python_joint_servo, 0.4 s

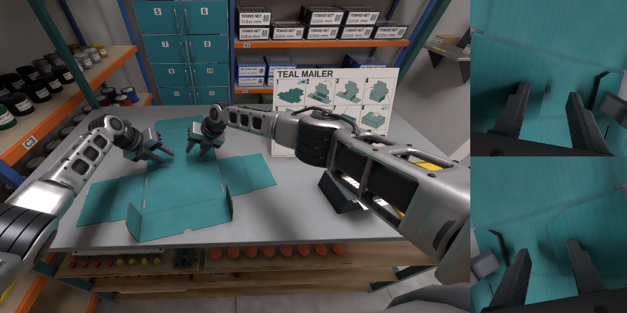R joints 71 7 -87 38 97 -48 27, 635 -10 35, 28 47 -84, -2 -87 -49, 40. L joints 56 9 -37 41 60 -68 13, 636 95 35, 26 -48 -84, -1 -87 49, 40. Torso joints 474. Base. Head -15 45. Camera 115 -21 500, 69 -18 -70, -26 -97 0
right.servo_j([1.240, 0.119, -1.510, 0.657, 1.701, -0.832, 0.478])
right.gripper.move(0.040)
left.servo_j([0.980, 0.166, -0.638, 0.722, 1.045, -1.183, 0.233])
left.gripper.move(0.040)
torso.move(0.474)
base.move(0.000, 0.000, 0.000)
head.move(-0.260, 0.784)

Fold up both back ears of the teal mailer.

right.servo_j([1.330, 0.211, -1.580, 0.813, 1.730, -0.866, 0.576])
left.servo_j([0.994, 0.224, -0.634, 0.852, 1.045, -1.281, 0.307])
torso.move(0.473)
